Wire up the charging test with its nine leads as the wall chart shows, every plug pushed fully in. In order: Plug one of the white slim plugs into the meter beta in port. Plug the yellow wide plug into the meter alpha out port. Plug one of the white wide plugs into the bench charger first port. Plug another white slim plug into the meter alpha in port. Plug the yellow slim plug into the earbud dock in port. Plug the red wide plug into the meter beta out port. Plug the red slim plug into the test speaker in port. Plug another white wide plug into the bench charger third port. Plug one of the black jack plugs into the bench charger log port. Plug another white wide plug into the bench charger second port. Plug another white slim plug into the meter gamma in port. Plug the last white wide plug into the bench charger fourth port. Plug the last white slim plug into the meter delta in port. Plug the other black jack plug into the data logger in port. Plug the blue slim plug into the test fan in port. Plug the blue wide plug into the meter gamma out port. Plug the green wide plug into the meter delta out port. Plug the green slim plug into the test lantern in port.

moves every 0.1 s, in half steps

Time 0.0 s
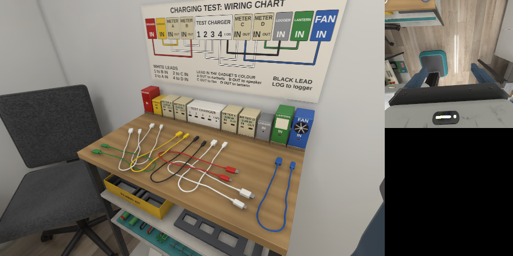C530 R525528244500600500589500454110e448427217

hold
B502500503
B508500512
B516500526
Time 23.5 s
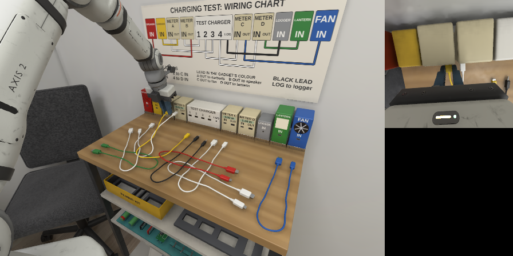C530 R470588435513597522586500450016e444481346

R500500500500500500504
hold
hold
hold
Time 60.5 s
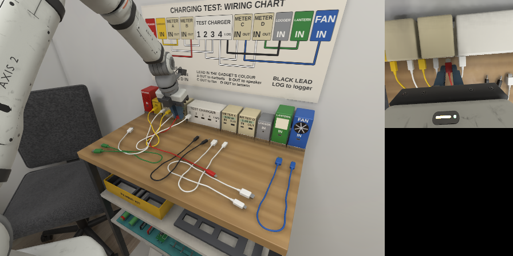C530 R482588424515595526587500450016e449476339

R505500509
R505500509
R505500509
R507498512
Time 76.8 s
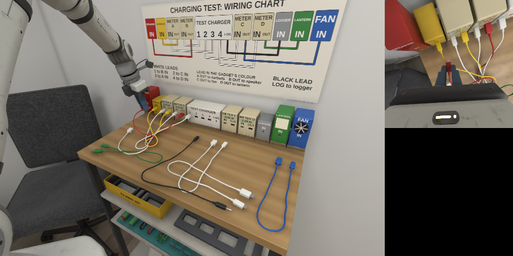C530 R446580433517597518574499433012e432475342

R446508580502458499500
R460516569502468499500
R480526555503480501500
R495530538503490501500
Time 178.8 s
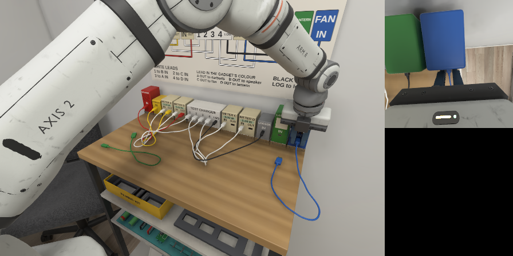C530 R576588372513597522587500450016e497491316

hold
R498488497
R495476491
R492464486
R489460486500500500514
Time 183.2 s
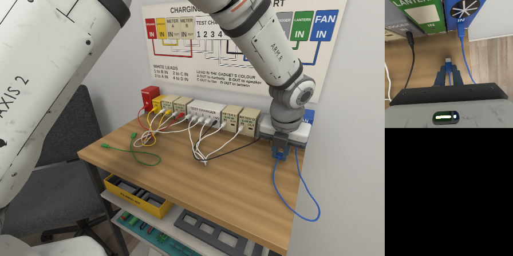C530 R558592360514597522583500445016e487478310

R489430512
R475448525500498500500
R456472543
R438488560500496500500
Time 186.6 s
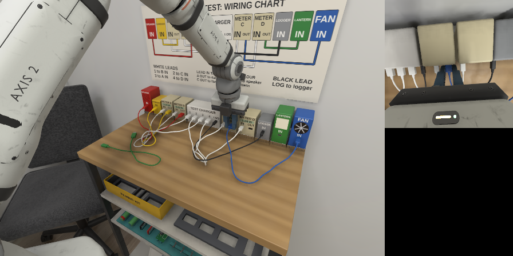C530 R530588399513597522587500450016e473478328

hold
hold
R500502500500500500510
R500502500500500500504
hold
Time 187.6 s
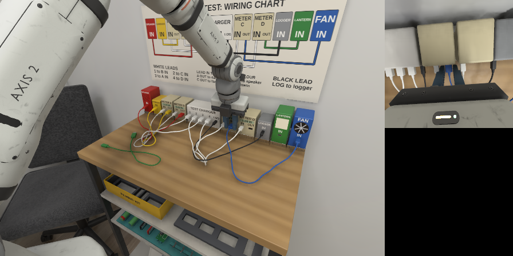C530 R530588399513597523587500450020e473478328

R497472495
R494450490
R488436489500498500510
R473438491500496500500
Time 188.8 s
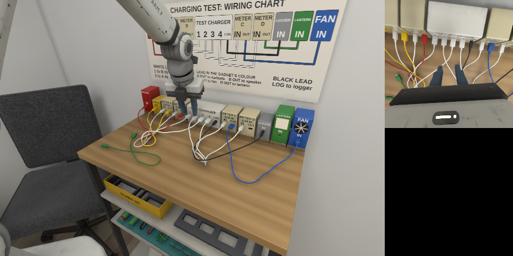C530 R491573401509596525595499470030e452463320

R390500512499482503500
R390498512498482501500
R390498512500480500500
R388500513501480502500
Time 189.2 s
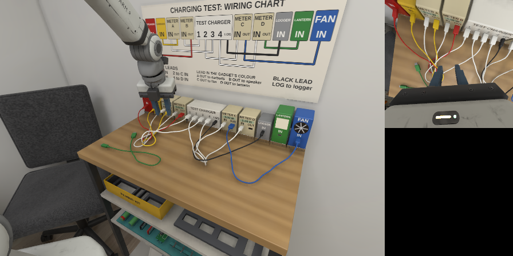C530 R471573403506597525598499481030e443460318

R390502512501482502500
R392508512500482500500
R396516510500482500500
R412530510499484503500
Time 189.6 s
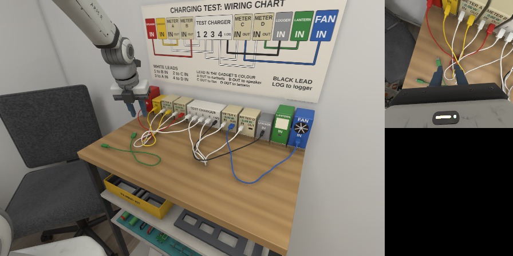C530 R449575405502597526600499494030e435460319

R431540507499488503500
R458544505
R479540501500496500500
R493530500
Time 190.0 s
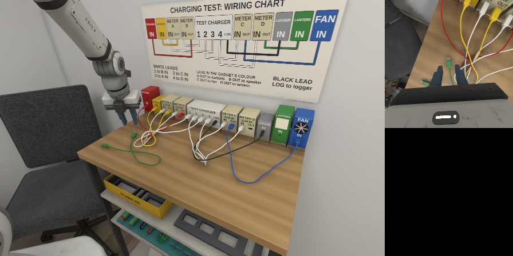C530 R439584406500597526600500500030e432462324

R497518499
R500508500
hold
hold
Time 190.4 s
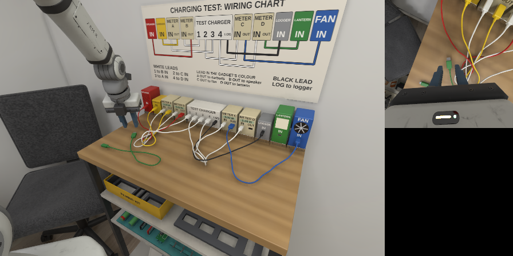C530 R439585406500597526600500500030e432463326

hold
R499512498
R500526500
R500536500500498500500
R502536499500496500500
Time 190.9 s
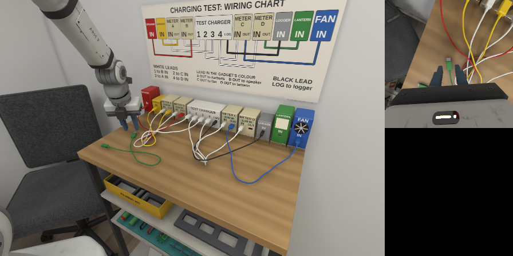C530 R439589406500597526600500500030e432465329

R501532497
R501528497
R499520498
R499514498
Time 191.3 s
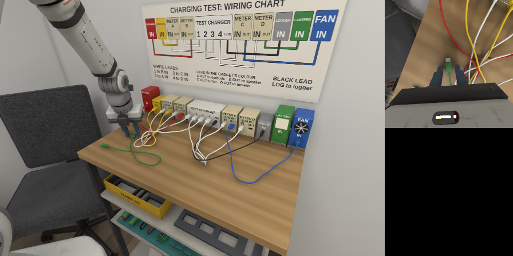C530 R439596406500597526600500502030e433467332

R500508500
R500506500
hold
hold
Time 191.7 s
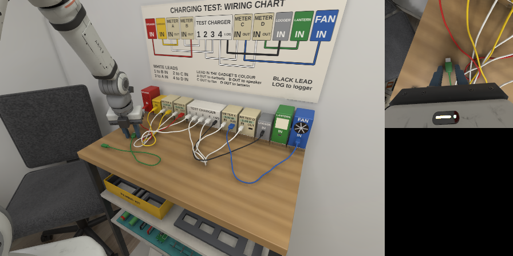C530 R439597406500597526600500502030e433468333

R500500500500500500470
hold
R501500502
hold
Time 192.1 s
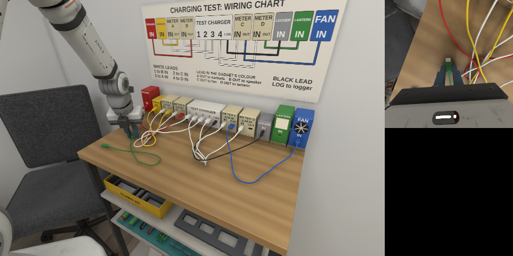C530 R439597406500597526600500502016e433468333

hold
hold
R500490496
R502474487
R507452477500502500500
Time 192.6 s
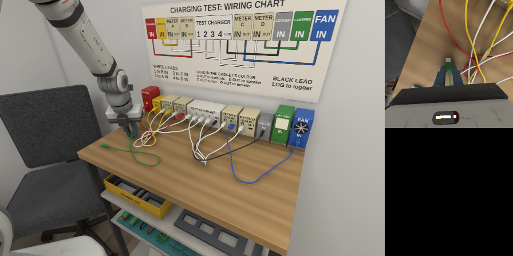C530 R439594404500597526600500502016e433467331

R515438467500504500500
R532430457500508500500
R552428451500510500500
R570436450500514500500
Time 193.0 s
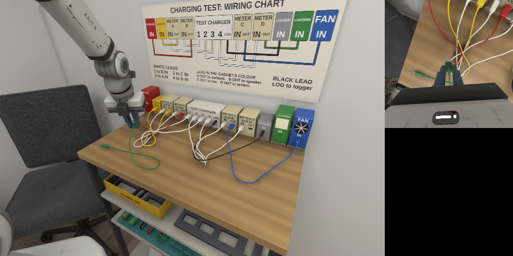C530 R445581397501596526600500497016e434459318

R581448452500516500500
R591462453498518501500
R599470458497518499500
R602480463499518498500
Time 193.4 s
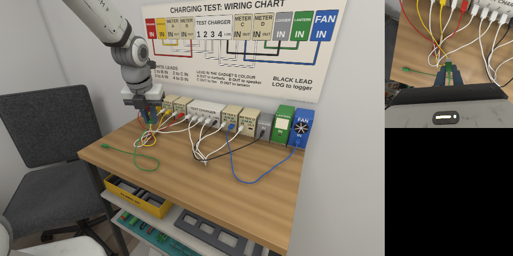C530 R466572386504597526599501484016e438455307

R604488466499518498500
R606494470500518500500
R608498473500518500500
R608506478499518498500
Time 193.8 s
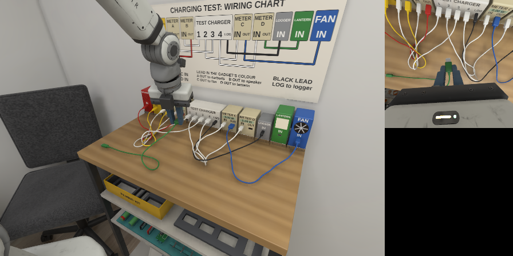C530 R487571381506597525596501472016e445455305

R607510483499518498500
R608514488499518498500
R607518490499516498500
R607522495499516498500
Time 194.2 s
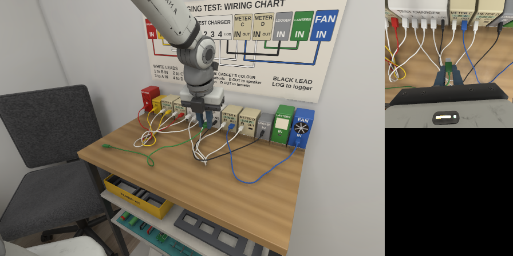C530 R509574378510597523592500461016e455459308

R605528503502514499500
R603532511502514499500
R598536517499512498500
R585536523499510498500
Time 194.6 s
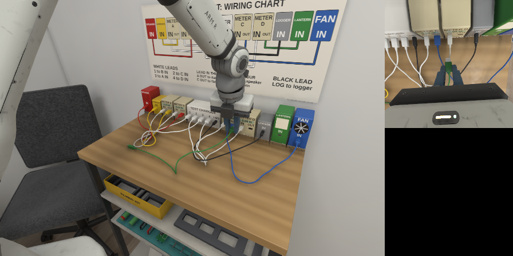C530 R529581380512597522588500452016e468467315

R572534529
R555530527502504499500
R542526526
R527520521
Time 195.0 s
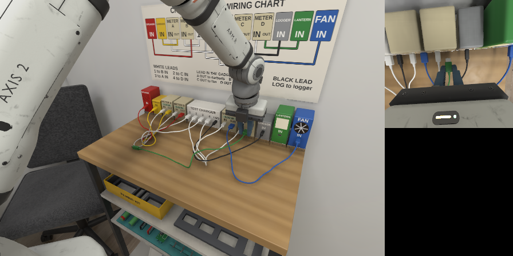C530 R540587386512597522587500450016e477476321

R518514517
R508506509
hold
hold
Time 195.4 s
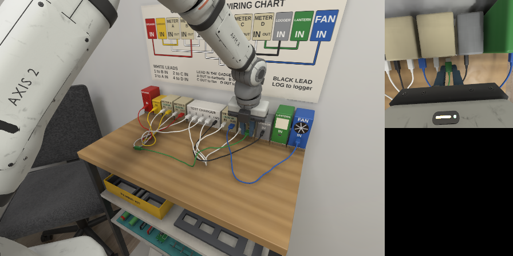C530 R542588388513597523587500450016e478478323

hold
hold
R501500502
R505498504
R506498506
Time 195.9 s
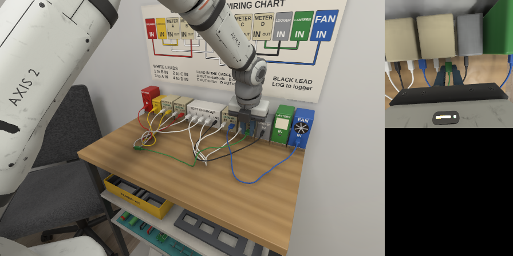C530 R542588388513597523587500450016e479478323

R507500507
R505500509
R506500510
R506500510
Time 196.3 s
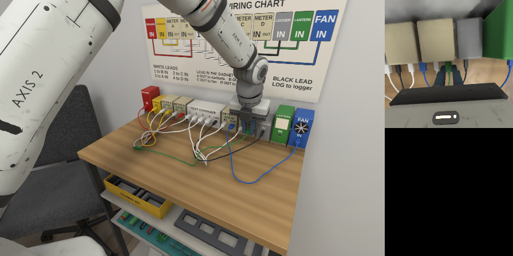C530 R543587389512597522587500450016e479479324

R508502514
R509502515
R511502517
R511502517
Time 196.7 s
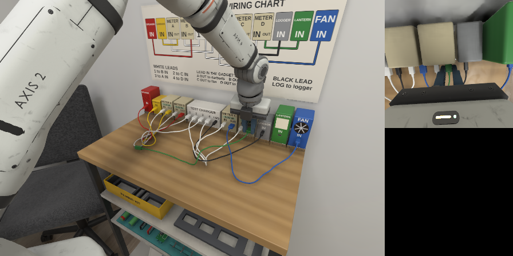C530 R544587391512597522587500450016e480481325

hold
R505502509
R503502505
R501502502
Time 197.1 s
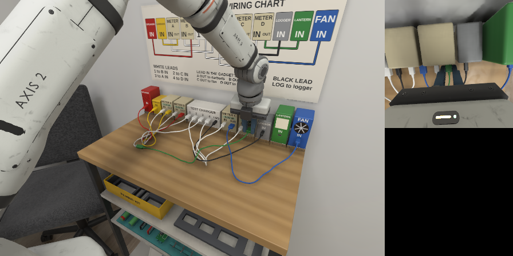C530 R544587391512597522587500450016e480481325

hold
hold
R501502502500500500510
R501502502500500500504
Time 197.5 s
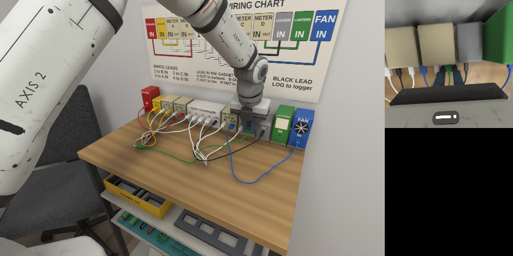C530 R544588391513597523587500450017e480480324

hold
hold
R499498498
hold
hold
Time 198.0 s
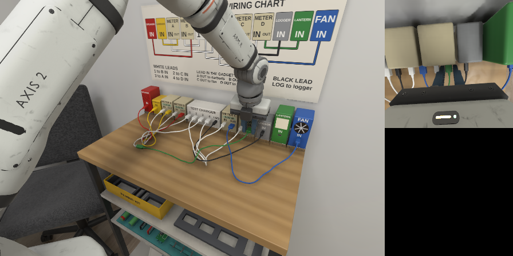C530 R544588391513597523587500450020e480480324

hold
hold
R498488497
R496476493
R491464489
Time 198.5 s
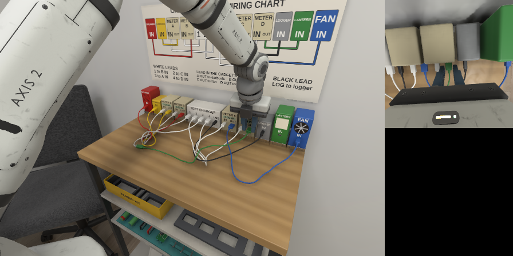C530 R543585390513597523587500450020e479479323

R484462486500498500510
R472472489500488500500
R456488494500476500500
R432498500500462500500
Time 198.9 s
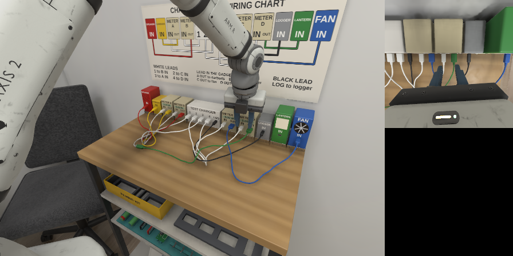C530 R536580388511596524592500460030e475474320

R409500502500452500500
R394496500500444500500
R388498498498438501500
R386500498498436501500
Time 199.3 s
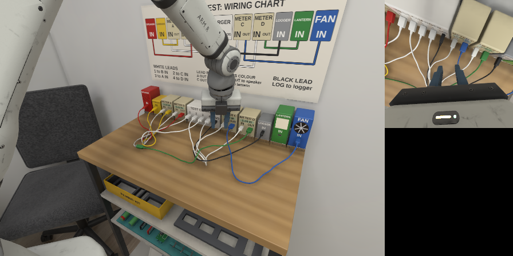C530 R515580388500597526600500500030e467468318

R384500499500436500500
R383498497500438500500
R383498497501438502500
R386500498499438503500
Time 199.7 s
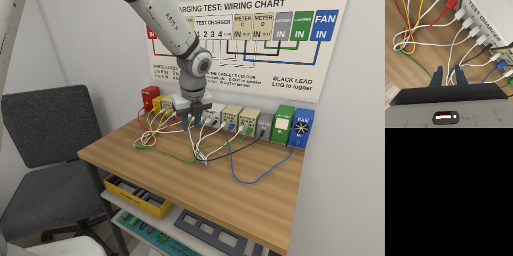C530 R491580387489597524591499542030e458463316

R387500497498436501500
R385498496500436500500
R385498496501438502500
R388498494499440503500
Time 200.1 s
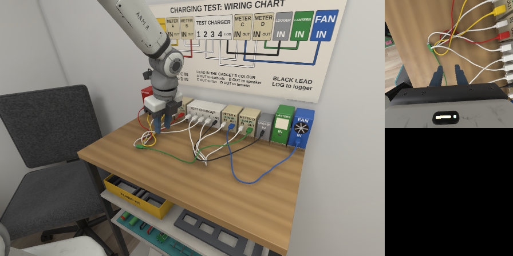C530 R468580387480597517564500577030e449461316

R394500495498442501500
R410504495500450500500
R430508497500460500500
R458518497501476502500
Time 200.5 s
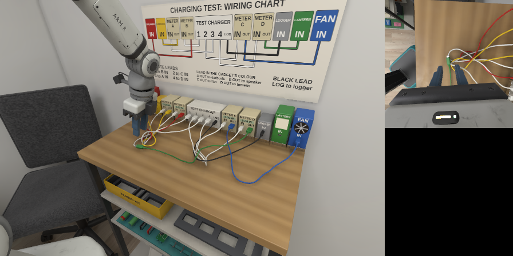C530 R451581386476597509535500594030e443460317

R478526499501488502500
R493526500
R497516499500498500500
R500508500
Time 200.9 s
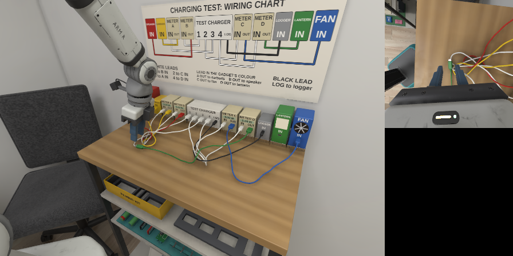C530 R449585386476597508532500595030e443461320

R500502500
hold
hold
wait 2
R500498500
